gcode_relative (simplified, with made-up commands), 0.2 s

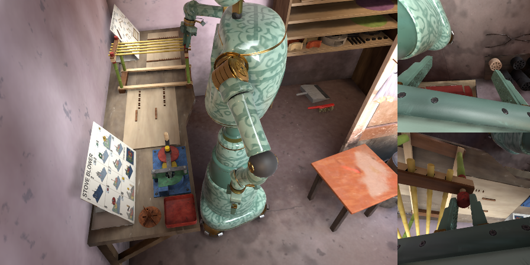R 319 -475 1113, 20 18 -96, -66 75 0, 23. L -22 360 797, 6 -4 -100, 8 100 -4, 110. Base. Camera 4 1063 2020, 12 -67 -73, -99 -13 -4

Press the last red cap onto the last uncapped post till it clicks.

T1 G91 G1 X0.5 Y0.9 Z-8.3 A-0.1 B0.2 C0.1 S0.0
